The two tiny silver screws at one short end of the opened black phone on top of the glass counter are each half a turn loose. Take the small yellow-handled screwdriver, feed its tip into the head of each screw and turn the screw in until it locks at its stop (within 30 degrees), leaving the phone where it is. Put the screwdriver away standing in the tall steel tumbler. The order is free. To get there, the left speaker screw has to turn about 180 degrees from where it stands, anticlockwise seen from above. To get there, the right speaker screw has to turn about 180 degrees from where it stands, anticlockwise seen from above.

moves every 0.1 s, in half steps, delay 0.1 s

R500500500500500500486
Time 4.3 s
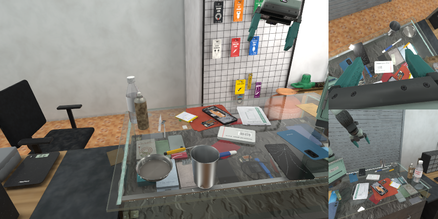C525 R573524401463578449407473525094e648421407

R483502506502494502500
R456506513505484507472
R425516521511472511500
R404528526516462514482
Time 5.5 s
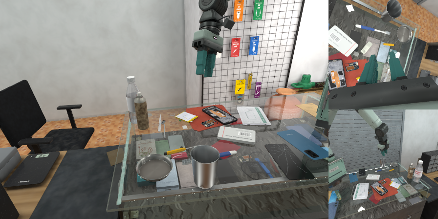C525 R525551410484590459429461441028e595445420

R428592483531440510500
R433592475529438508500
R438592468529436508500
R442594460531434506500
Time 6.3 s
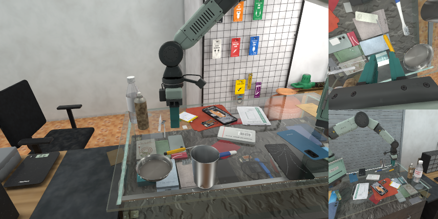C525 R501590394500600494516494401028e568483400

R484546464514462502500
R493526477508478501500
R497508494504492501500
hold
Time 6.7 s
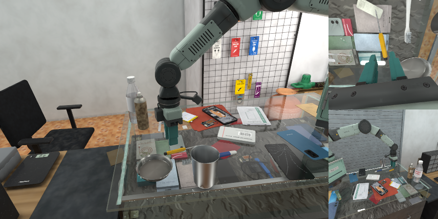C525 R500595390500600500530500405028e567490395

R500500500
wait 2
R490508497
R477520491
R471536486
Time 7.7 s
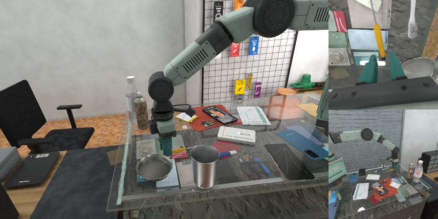C525 R495606388500600500530500405028e564505394

R498508500
hold
R500500500500500502493
hold
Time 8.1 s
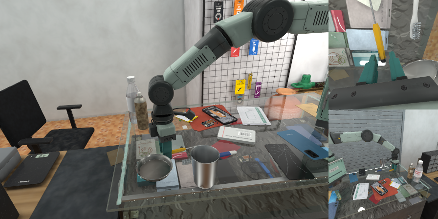C525 R494607388500600500530500405028e564506394

hold
R500500500500500498493
hold
R500500500500500500495
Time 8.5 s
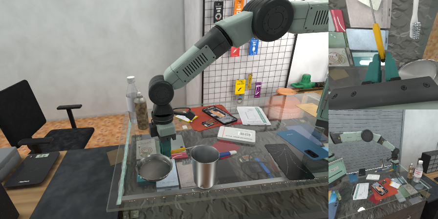C525 R494607388500600500530500405014e564507394

R500500500
R500500500500500500496
hold
R500500500500500500496
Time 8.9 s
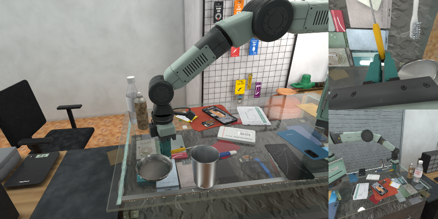C525 R494607388500600500530500405012e564506394

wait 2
R500472516501506510500
R501446536503510521500
R506426565508516533500
R513424590513520542500
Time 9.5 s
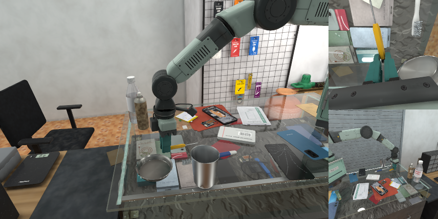C525 R495598395486599503523506403012e567489395

R519428601512524548500
R527430608512526552500
R533438607509526554500
R537442607509526554500
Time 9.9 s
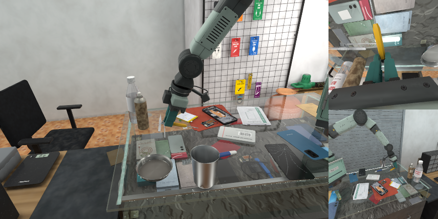C525 R499585414458589514504517402012e575468396

R543448606509526554500
R549450609507524555500
R555456610507522555500
R559464606505522555500
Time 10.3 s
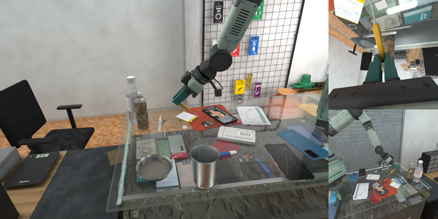C525 R508574436431566528479519404012e579462401

R563472605505522555500
R567480607505520557500
R566492603505516555500
R568506599505516553500
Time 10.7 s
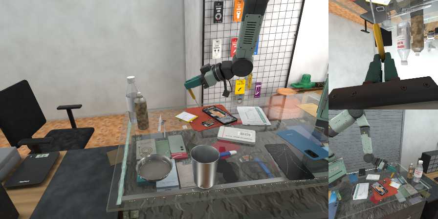C525 R523568460415531543458509410012e573472414

R556524580504512545500
R543538558504508533500
R520530531502504518500
R508514513
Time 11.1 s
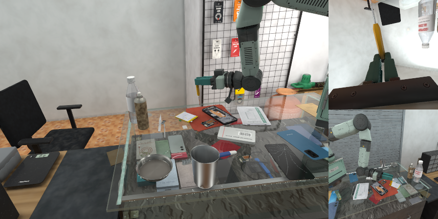C525 R532573472413510548451500413012e569490426

hold
hold
R496512499500500498500
R496522499
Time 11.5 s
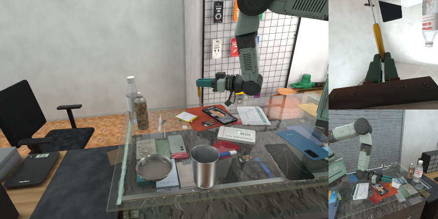C525 R532575473413509549451500413012e569491426

R496522499
R502512498
R517508490499500496500
R533512482495500489500
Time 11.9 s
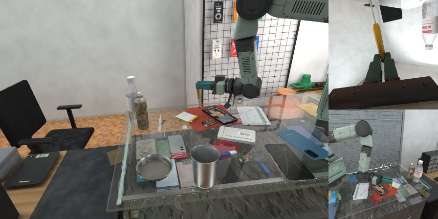C525 R533577472413508549451500413012e568494426

R539516477487500476500
R539522479478500463500
R526522485474500454500
R511520493472500450500
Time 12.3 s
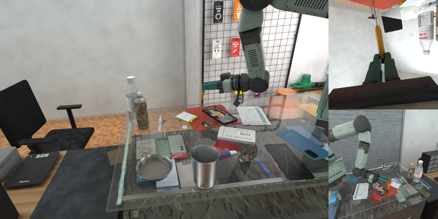C525 R540578469418534546451500413012e570483424

R502518496470500448500
R502518496470500448500
R502518496470500448500
R502518496470500448500
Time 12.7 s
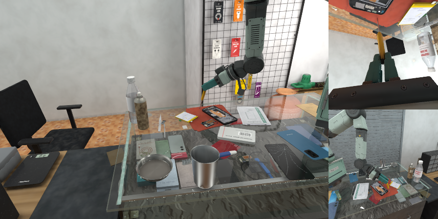C525 R539579469432563538451500413012e579464423

R502518498472500448500
R502518498472498450500
R502518498472498448500
R504516501474500450500
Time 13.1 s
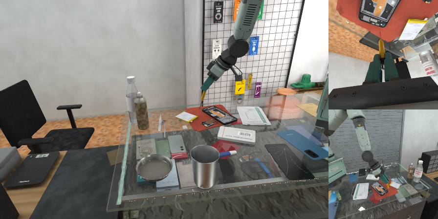C525 R540581468462590522451501413012e589455432

R502514500475500457500
R502512502478500465500
R502510500485500476500
hold
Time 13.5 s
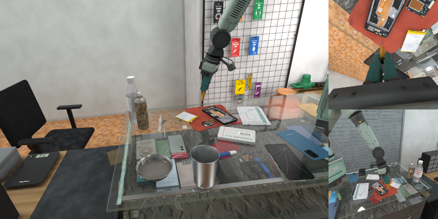C525 R540581469481598511451500413011e596457448

R502508498497500496496
R502508498498500498504
hold
hold
hold
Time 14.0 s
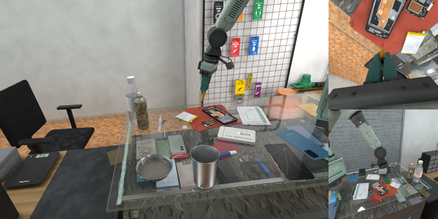C525 R540581469482598510451500413010e596458448

hold
R502500498498504498500
R500490500494514497500
R496480501489538495500
R494476503485564494500
R492478499483586492500
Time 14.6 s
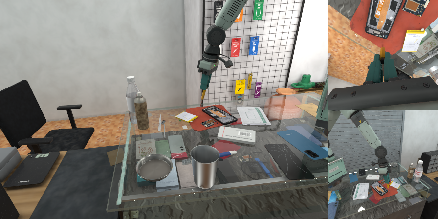C525 R539579469486599508436497424010e596457448

R494482497483598492500
R497488494485602494500
R501494494489602495500e481504475
R501498490491604495500
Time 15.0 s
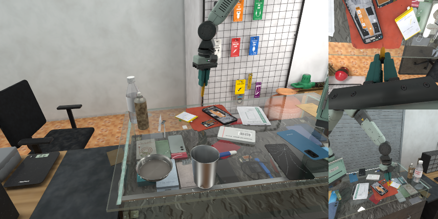C525 R538576468496600503400496492010e592458442

R503504490493602495500
R503510490497588496500
R503514492499572496500
R501512494498546498500
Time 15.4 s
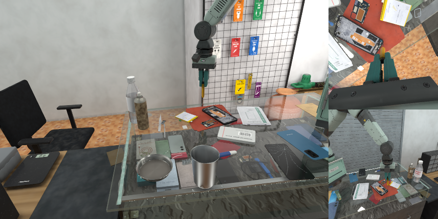C525 R539577466500600501416500554010e587459436

R500508498498522500500
hold
hold
hold
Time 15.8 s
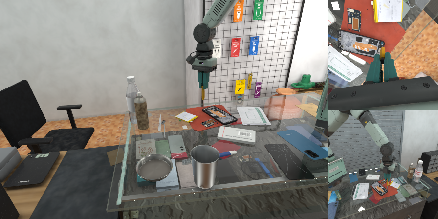C525 R539578466500600500421500562010e586460435

R502500502
R502502502
R500504502
R500508500500494500500
R500506500500468500500
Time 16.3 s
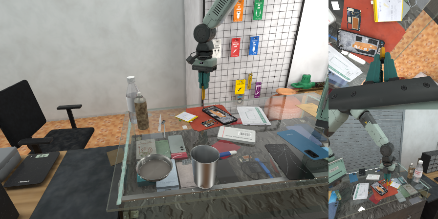C525 R539579466500600500421500561010e586461436

R500504500500438500500
R500504500500414500500e516500532
R500504498502400500500e518502536
R500504498500394500500
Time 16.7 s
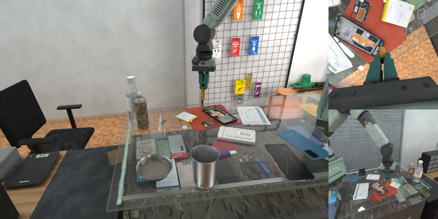C525 R539579466500600501400500509010e589460441

R500504500500394500500
R500504500500392500500
R500504498500394500500
R500504498500392500500
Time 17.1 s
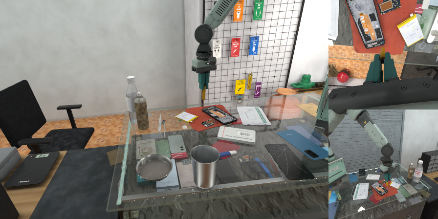C525 R539579466500600501416500446010e592461447

R500504498500394500500
R502504498500402500500e520510537
R502504498500416500500
R502502500500448500500
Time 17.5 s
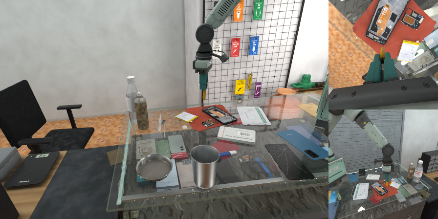C525 R539579465500600501477501403010e596463454

hold
R500504500500496500500
hold
R500502500500494500500
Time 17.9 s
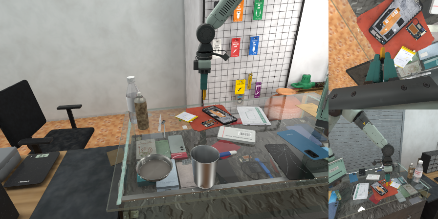C525 R539579465500600501486501401010e596463454

R502502500500470500500
R502504498500442500500
R502504498500420498500
R502504498500404498500
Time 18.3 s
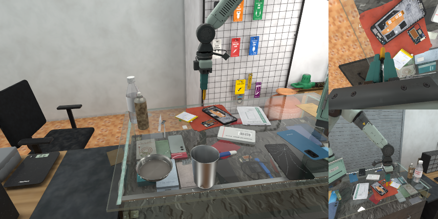C525 R539579465500600501513501401010e598464457

R502504498500400500500e520518535
R504502499500398500500e522518537
R504502501500398500500e520520535
R502504500500402500500e516520530
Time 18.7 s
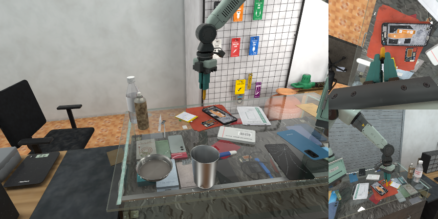C525 R539579465499600501580501440010e602467464

R502502500500410500500e515520528
R502502500500422500500
R502504500500452500500
hold
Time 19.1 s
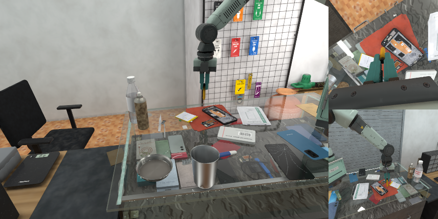C525 R540579465499600500599501488010e604470468

hold
hold
R500496500500506500500
R500488500500516500500
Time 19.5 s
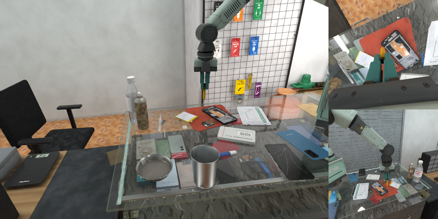C525 R540579465499600500599501488010e605470468

R500486500500544500500
R500488500498572500500
R504492502498592500500e493480479
R505492505498604500500e491478477
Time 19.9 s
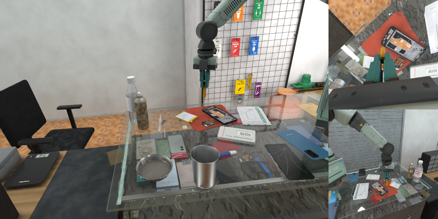C525 R540577465499600500585501447010e603466464

R509494507500612500500e491476473
R509494507500610500500
R511496507498612500500
R513496508498612500500
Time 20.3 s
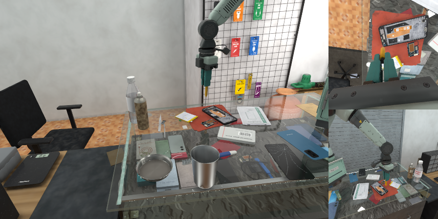C525 R542575467500600500511500401010e602461458

R515498508498614500500
R515498510500610500500
R517500510500610500500e491486475
R517498510500612500500
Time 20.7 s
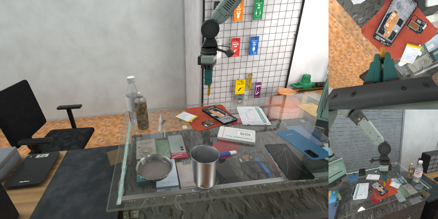C525 R545575469500600500445500416010e599457452

R517500508498612500500
R515502508500610500500
R517504508500610500500
R519504508500612500500
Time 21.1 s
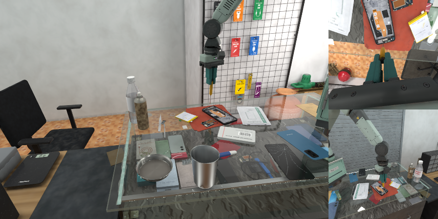C525 R548575470500600500402500482010e596455446

R519506508500610500500e488496480
R517508508500608500500e488500482
R513510508500588500500e486504484
R508510503500568500500
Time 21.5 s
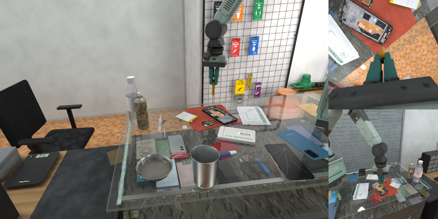C525 R552577472500600501418500558010e594455441

R506508501500540500500
R502506500500518500500
hold
R500500500500502500500
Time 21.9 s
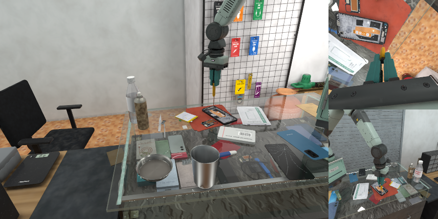C525 R552578472500600500427500568010e592456440

hold
hold
R498500500
R498502498
R498506498
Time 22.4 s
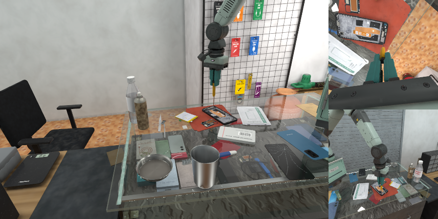C525 R552578472500600501427500568010e592456440

R500508500500494500500
R500506500500468500500
R500504500500438502500
R500504500500412502500
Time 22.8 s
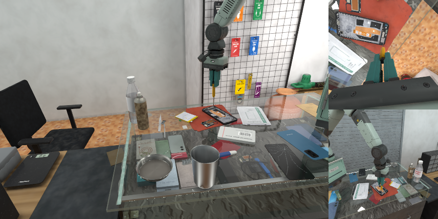C525 R552579472500600501414500552010e593456442

R498504500500398500500
R498504500500392500500
R498504500500394502500e525504541
R500504500500392502500e527506544
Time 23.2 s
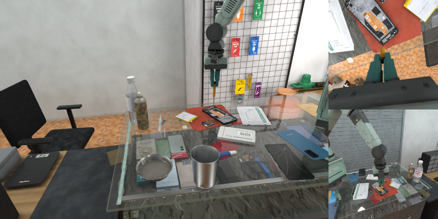C525 R552579472500600501401500490010e597456448

R498504500500392502500e525508539
R498504500500392500500e524510537
R498504500500394500500
R498504500500402502500
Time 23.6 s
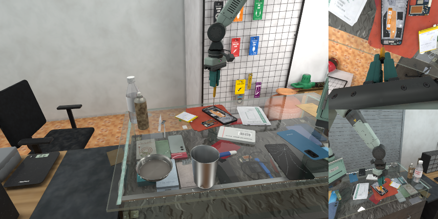C525 R552579472500600501442500419010e602458455

R500504500500418502500
R500502498500448502500
hold
hold
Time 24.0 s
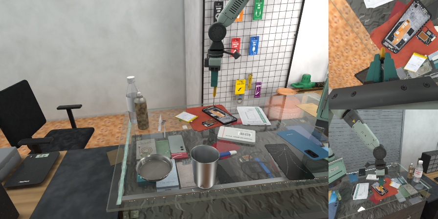C525 R552579472499600500476500403010e604458459

R498504500500498500500
hold
R500502500498494500500
R500504500500470502500
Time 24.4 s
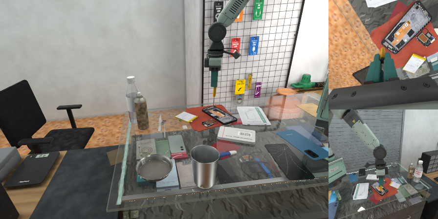C525 R552579472500600500478500403010e604459459

R500504498500442502500
R500504498500418500500
R500504498500406500500e524518535
R502504498500402500500
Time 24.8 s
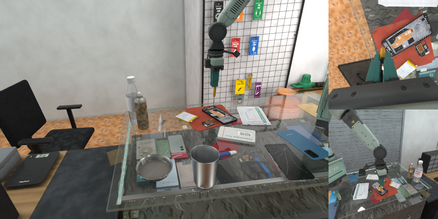C525 R552579472500600500529500404010e607461463

R502504500498398502500
R502504498498398500500
R502502498500398500500
R502504498500406500500e521522529
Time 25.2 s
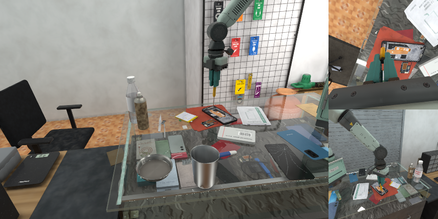C525 R552579472500600500580500440010e612464469

R502504500500422500500e519522527
R500502500500454500500
R500502500
hold
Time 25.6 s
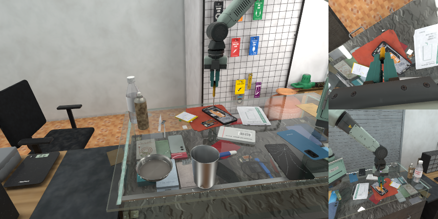C525 R552579472500600500598500480010e614467472

hold
hold
R500488498500504502500
R501472494501514504500
R497452475500532512500
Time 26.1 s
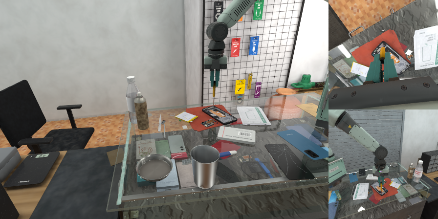C525 R552576471498600500597501476010e615464471

R492442453499550520500
R483440425496560528500
R478446404492560533500
R475456392488554533500
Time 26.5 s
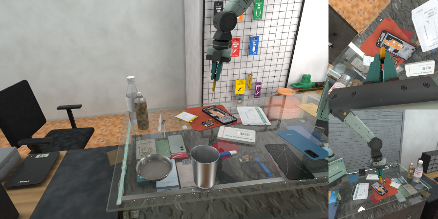C525 R549565457480598502579517441010e617448458

R474464390486548530500
R475474394485540526500
R478480406485532522500
R479484411486526518500
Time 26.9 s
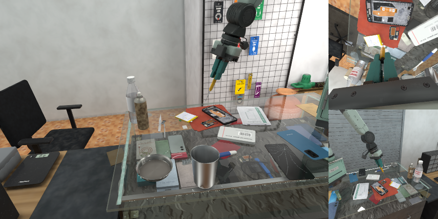C525 R544559436462592501554523419010e612437435

R478484404486522516500
R477484396484522514500
R476486390484520512500
R475488378482518512500
